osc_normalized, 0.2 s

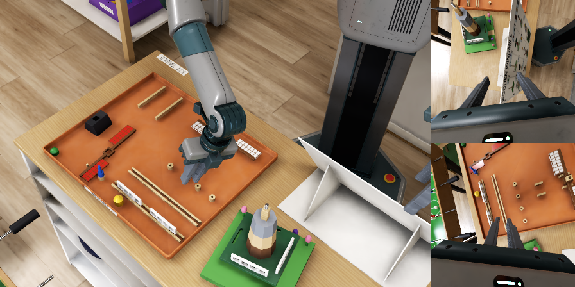R 684 -347 946, 5 -35 -94, -69 67 -28, 20. L 660 168 1131, -2 -22 -98, -99 12 0, 80. Base. Camera 1408 9 2042, -60 -24 -77, -38 93 1

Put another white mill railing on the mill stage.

[0.085, -0.324, -0.096, -0.069, 0.240, 0.212, 0.68, 0.000, 0.000, 0.000, 0.000, 0.000, 0.000, -0.26, 0.000, 0.000, 0.000]
